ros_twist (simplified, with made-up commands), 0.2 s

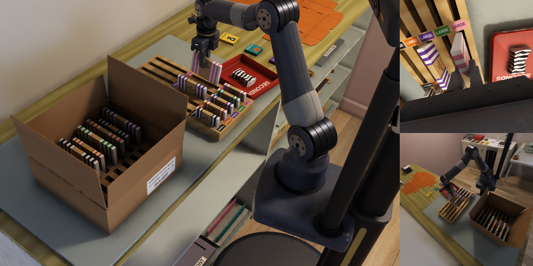R 507 -289 139, -3 1 -100, -24 -97 0, 14. Base. Camera 66 1012 1121, 23 -68 -70, -93 -37 6

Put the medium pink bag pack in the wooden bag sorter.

twist: {linear: {x: -0.001, y: -0.008, z: -0.031}, angular: {x: -0.02, y: 0.00, z: -0.02}}
gripper: {position: 0.010}
cmd_vel: {linear: {x: 0.000, y: 0.000}, angular: {z: 0.00}}
